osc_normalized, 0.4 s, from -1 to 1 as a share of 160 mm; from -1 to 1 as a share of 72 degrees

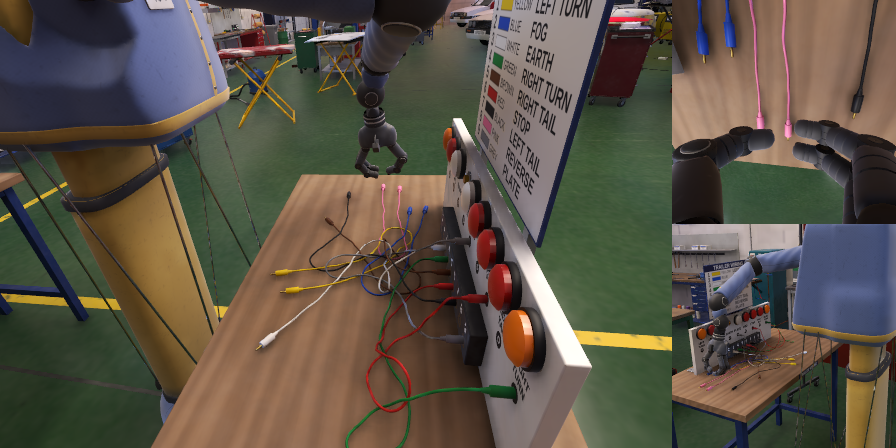R 581 244 75, 12 21 -97, -99 6 -11, 21, tips 0 -23 159, 15 21 160, -15 22 160. Base. Camera 624 -799 538, -16 83 -53, 99 16 -6

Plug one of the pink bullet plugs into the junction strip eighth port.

[-0.007, 0.227, -0.128, -0.003, -0.003, 0.009, 0.72, 0.000, 0.000, 0.000, 0.000, 0.000, 0.000, 0.000, 0.000, 0.000, 0.000, 0.000, 0.000]
